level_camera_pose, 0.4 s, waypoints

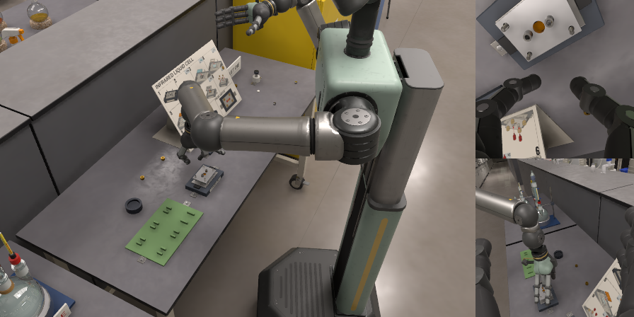R -9 651 1376, -72 7 -69, -69 5 72, 126, tips 0 -75 145, 23 74 147, 0 74 147, -23 74 147. L -153 1051 1150, -5 99 12, -90 0 -44, 28, tips 0 25 145, 23 -103 129, 0 -21 146, -23 -102 129. Base. Camera 1146, 0 67 74, 100 0 0
R498663594428507431431505572126t500500500i500500500m500500500r500500500 L462763538495599512410500456028t500500500i500500500m500500500r500500500 B500500500

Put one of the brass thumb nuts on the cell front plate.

L453763543489597522456515411021t500497500i500501500m500505499r500500499
